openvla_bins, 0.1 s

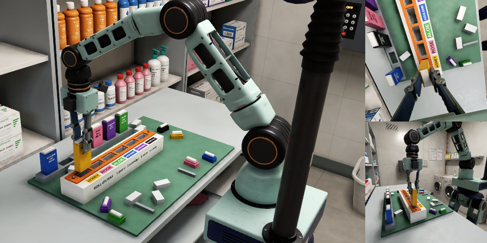R -308 68 1333, -6 90 44, 85 28 -46, 24. Base. Camera 847, 6 -90 -44

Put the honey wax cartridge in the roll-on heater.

128 131 129 128 128 128 0 128 128 128
